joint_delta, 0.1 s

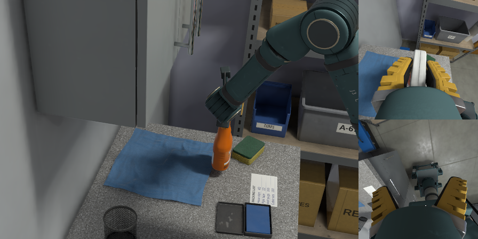R joints -43 37 -9 104 -14 52 44, 459 75 248, 0 0 -100, 0 -100 0, 87. L joints 69 8 -9 122 83 49 -142, 297 594 233, 81 10 -57, 12 -99 0, 23. Torso joints 184. Camera -905 384 1058, 78 22 -59, 31 -95 5

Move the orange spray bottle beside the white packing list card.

R500500500500500499500500 L506474492567521506447494
